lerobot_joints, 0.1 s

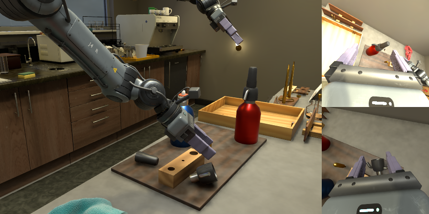R joints -12 21 -49 77 40 -21 -144, 355 -211 120, 74 -11 -67, -15 -99 0, 59. L joints 22 47 -30 88 -50 -2 -114, 562 234 386, 45 -63 -63, -54 -75 37, 94. Torso joints 747. Base. Camera 181 -857 432, 7 95 -29, 100 -8 0
{"right_j1.pos": -11.9, "right_j2.pos": 21.1, "right_j3.pos": -49.1, "right_j4.pos": 76.6, "right_j5.pos": 39.8, "right_j6.pos": -20.6, "right_j7.pos": -143.5, "right_grip.pos": 63, "left_j1.pos": 22.3, "left_j2.pos": 46.6, "left_j3.pos": -29.6, "left_j4.pos": 87.5, "left_j5.pos": -50.1, "left_j6.pos": -1.6, "left_j7.pos": -114.2, "left_grip.pos": 100, "t1.pos": 747.0, "forward.pos": 0.0, "left.pos": 0.0, "turn_left.pos": 0.0}

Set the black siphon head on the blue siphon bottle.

{"right_j1.pos": -9.3, "right_j2.pos": 18.0, "right_j3.pos": -48.9, "right_j4.pos": 68.2, "right_j5.pos": 38.4, "right_j6.pos": -17.2, "right_j7.pos": -140.9, "right_grip.pos": 63, "left_j1.pos": 22.3, "left_j2.pos": 46.5, "left_j3.pos": -29.6, "left_j4.pos": 87.5, "left_j5.pos": -50.1, "left_j6.pos": -1.6, "left_j7.pos": -114.2, "left_grip.pos": 100, "t1.pos": 747.0, "forward.pos": 0.0, "left.pos": 0.0, "turn_left.pos": 0.0}
